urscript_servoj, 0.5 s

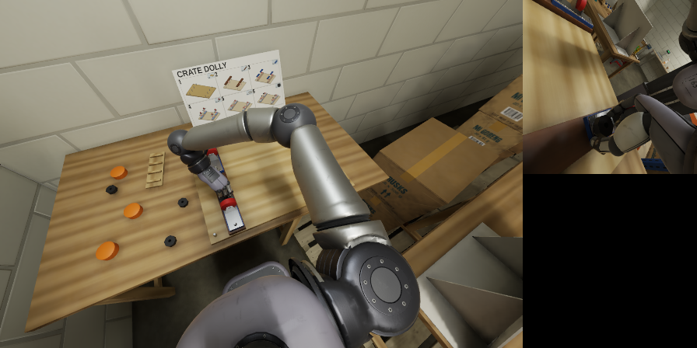R joints 99 13 66 82 -57 -101 -146, 414 -16 68, 0 1 -100, -87 -49 -1, 25, tips 13 13 104, 12 66 105, 6 36 62, -8 34 55. Torso joints 733. Base. Head -23 57. Camera 115 -28 592, 50 -21 -84, -39 -92 0
servoj([1.7319, 0.2296, 1.1550, 1.4287, -0.9880, -1.7541, -2.5562])
rq_move(175)
set_thumb([0.013, 0.013, 0.104])
set_index([0.012, 0.066, 0.105])
set_middle([0.006, 0.036, 0.062])
set_ring([-0.008, 0.034, 0.055])
set_torso([0.733])
set_base([0.000, 0.000, 0.0000])
set_head([-0.3983, 0.9994])

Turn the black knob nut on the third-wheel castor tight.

servoj([1.7416, 0.1951, 1.1427, 1.4492, -1.0538, -1.7892, -2.6880])
rq_move(200)
set_thumb([0.013, 0.018, 0.104])
set_index([0.012, 0.059, 0.105])
set_base([0.000, 0.000, -0.0002])
